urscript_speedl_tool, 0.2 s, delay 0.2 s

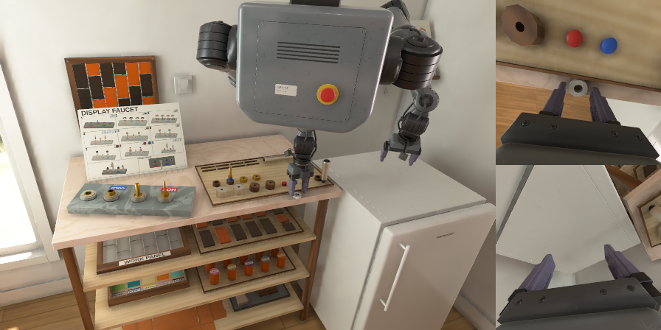R 594 578 1145, 11 88 46, -97 0 23, 94. L 232 739 1147, 0 100 0, 94 0 34, 46. Base. Camera 766, 2 48 88, 100 -4 0

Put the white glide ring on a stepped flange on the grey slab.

speedl(in_tool([0.000, 0.000, 0.000, 0.00, 0.00, 0.00]), a=5) # right
rq_move(0) # right
speedl(in_tool([0.000, 0.000, 0.008, 0.00, 0.00, 0.00]), a=5) # left
rq_move(239) # left
set_base([0.000, 0.000, 0.00])
